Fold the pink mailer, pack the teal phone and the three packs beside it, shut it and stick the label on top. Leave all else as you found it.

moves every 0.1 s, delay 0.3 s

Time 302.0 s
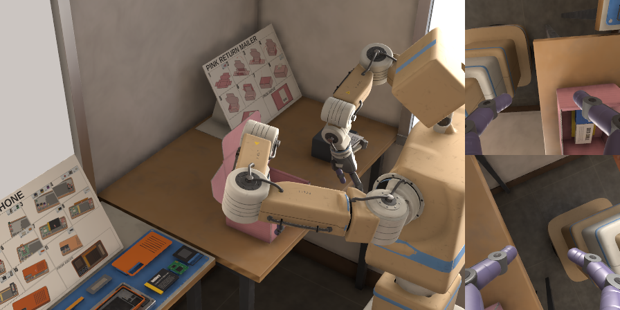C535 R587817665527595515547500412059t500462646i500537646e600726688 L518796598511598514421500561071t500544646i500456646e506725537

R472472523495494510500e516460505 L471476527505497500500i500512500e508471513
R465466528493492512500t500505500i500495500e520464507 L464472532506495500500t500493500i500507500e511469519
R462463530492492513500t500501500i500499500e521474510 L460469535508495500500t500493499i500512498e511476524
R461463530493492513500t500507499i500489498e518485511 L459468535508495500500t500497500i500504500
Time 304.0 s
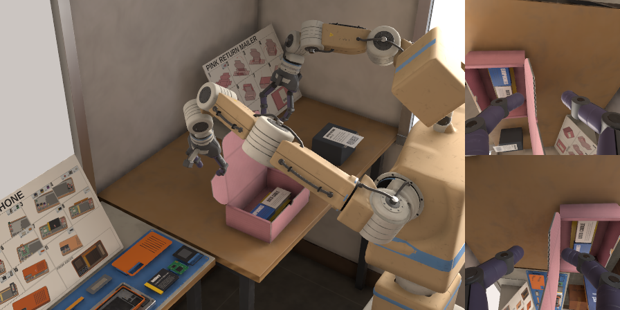C535 R528777702468592479575511435044t500470646i500530647e604712688 L482777634509592537413489548043t500530646i500471646e519712568

L504501497
R503499498
hold
L503499497
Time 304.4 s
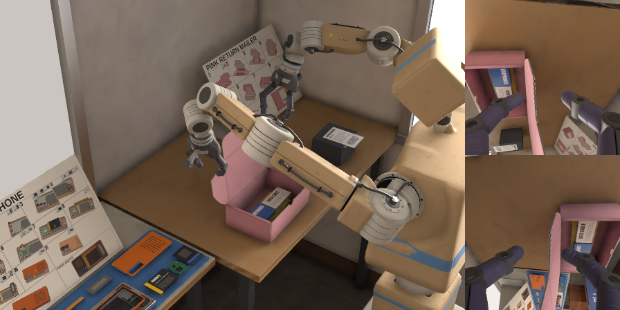C535 R528777703468592479575511435044t500470646i500530647e604712688 L482778634508592537413489547043t500530646i500471646e519712568

hold
R503500498t500504500i500497500 Lt500496500i500503500
R501508495500499500500t500506500i500495500 L504505500t500494499i500505500
R500519492 L507513503
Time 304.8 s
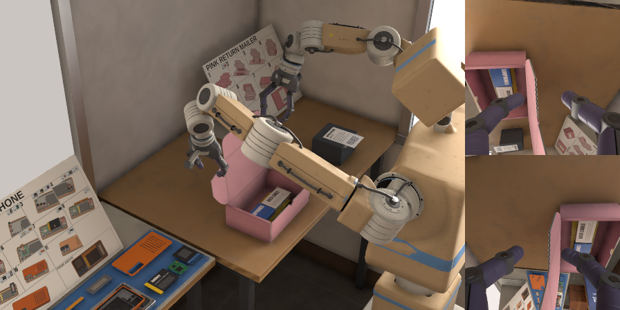C535 R528777702468592479575511435044t500470646i500530647e604712688 L483778634509592537413489548043t500530646i500471646e519712567

R499523491500498500500t500506500i500495500 L509517504t500494500i500505500
R499521491499498500500t500506500i500495500 L509517504501501500500i500505500
R500513493t500506500i500495500 L508514503t500496500
R502505497t500506500i500495500 L508513502t500495500i500505500
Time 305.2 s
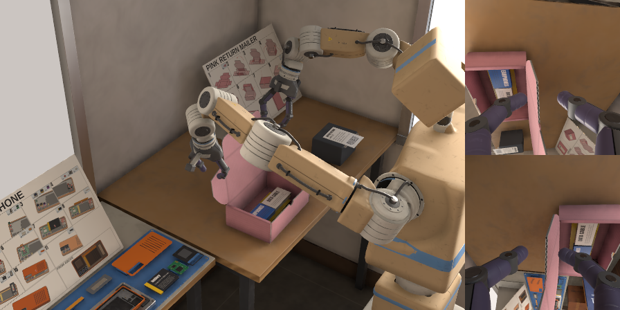C535 R528783700468592478576511436034t500475646i500526646e604714688 L484782635509592537413489548033t500525646i500475646e518714567

Rt500505500i500495500 L506507500t500495500i500505500
Rt500505500i500495500 Lt500495500
R503498498t500505500i500495500 L502499499t500495500i500505500
Rt500505500i500495500 Lt500495500i500505500
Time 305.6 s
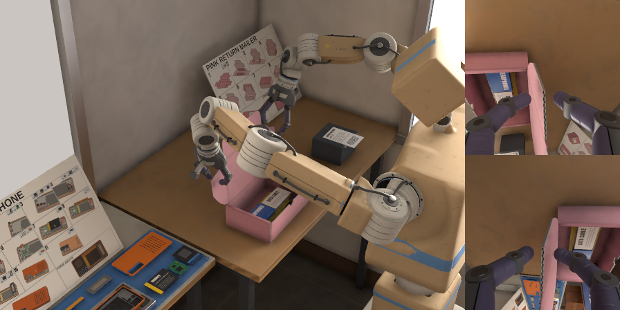C535 R527788699469592477577510437021t500483646i500520646e603718689 L486788637509592538413489548023t500519646i500480646e516718565

Rt500505500i500495500 Lt500495500
Rt500505500i500495500 Lt500495500i500505500
Rt500505500i500495500 Lt500495500i500505500
Rt500505500i500495500 Lt500495500i500505500
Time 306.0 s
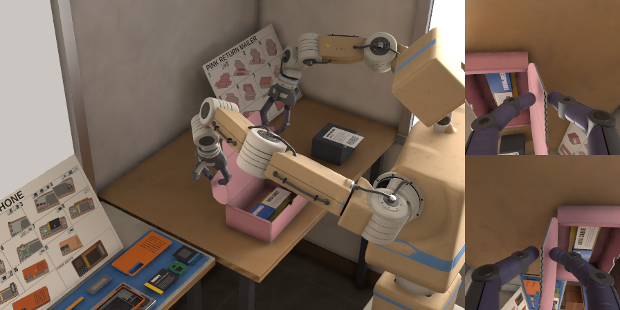C535 R527788699469592477577510437010t500489646i500515647e603718689 L486788637509592538413488548011t500513646i500485646e516718565

Rt500503500i500498500 Lt500495500i500505500
Rt500506497i500491496 Lt500499500i500505500
R504499497500508499500t500512493i500480490 L505499497498493499500t500494497i500509496
R507499494501517497500t500518489i500472484 L509498496497484499500t500487493i500519490
